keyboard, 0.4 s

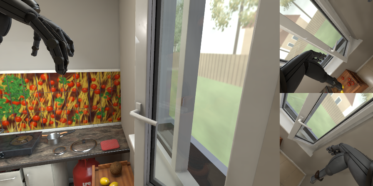R -171 29 247, 0 100 0, 97 0 26, 81, tips 13 -10 103, 18 89 104, 3 90 105, -11 90 102. L -264 15 506, 0 100 0, -97 0 -26, 81, tips 13 10 103, 18 -89 104, 3 -89 105, -11 -90 102. Camera 1800, 0 26 97, 100 -2 0

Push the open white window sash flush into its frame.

L> d7 f11 w1 e1 l1
